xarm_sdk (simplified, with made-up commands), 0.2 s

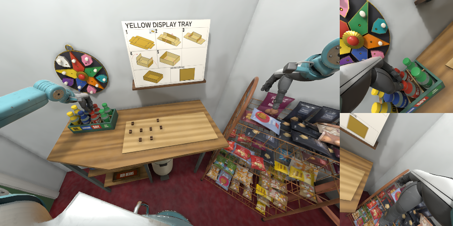R 565 -254 339, 0 0 -100, 100 0 0, 96, tips 15 -12 123, 21 106 124, 4 106 125. L 465 591 157, 0 0 -100, -93 -37 -1, 3, tips 15 -38 125, 21 -56 126, 4 -55 125. Base. Camera 123 21 595, 69 19 -70, 26 -96 0
right.set_servo_cartesian([564.6, -253.8, 338.7, -180.0, 0.0, 90.0])
right.set_gripper_position(850)
right.move_thumb(15.0, -12.0, 123.1)
right.move_index(21.2, 105.6, 124.3)
right.move_middle(4.0, 106.3, 125.3)
left.set_servo_cartesian([465.3, 590.5, 156.8, -179.7, 0.1, -68.1])
left.set_gripper_position(29)
left.move_thumb(15.1, -37.5, 124.7)
left.move_index(20.8, -56.1, 125.9)
left.move_middle(4.0, -55.4, 125.3)
base.move(0.0, 0.0, 0.0)

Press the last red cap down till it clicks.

right.set_servo_cartesian([565.1, -253.6, 338.2, -180.0, 0.0, 90.0])
left.set_servo_cartesian([463.0, 590.0, 143.7, -180.0, 0.0, -68.1])
left.set_gripper_position(27)
left.move_thumb(15.3, -37.6, 124.7)
left.move_index(20.3, -55.6, 125.1)
left.move_middle(4.0, -55.7, 124.9)
base.move(0.1, -0.2, 0.0)
